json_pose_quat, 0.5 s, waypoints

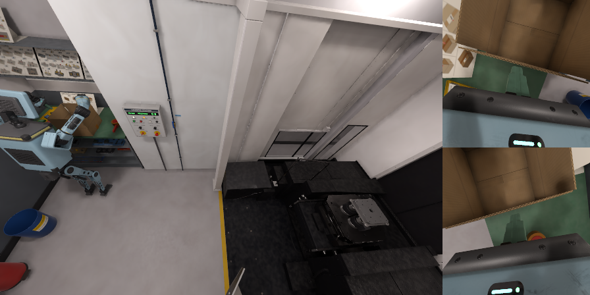R 565 -134 1177, 10 37 -92, 99 8 14, 0. L 514 248 1174, 21 -32 -92, -97 -20 -15, 0. Base. Camera -857 -1748 2476, 63 -5 -78, 5 -99 11
{"right": {"position": [0.565, -0.134, 1.177], "rotation": [0.088, -0.654, -0.731, -0.175], "gripper": 0.000}, "left": {"position": [0.514, 0.248, 1.174], "rotation": [0.060, 0.753, -0.628, 0.187], "gripper": 0.000}, "base": [0.000, 0.000, 0.000]}

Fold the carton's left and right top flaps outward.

{"right": {"position": [0.558, -0.092, 1.177], "rotation": [-0.027, -0.657, -0.744, -0.115]}, "left": {"position": [0.520, 0.204, 1.174], "rotation": [-0.046, 0.755, -0.644, 0.110]}}
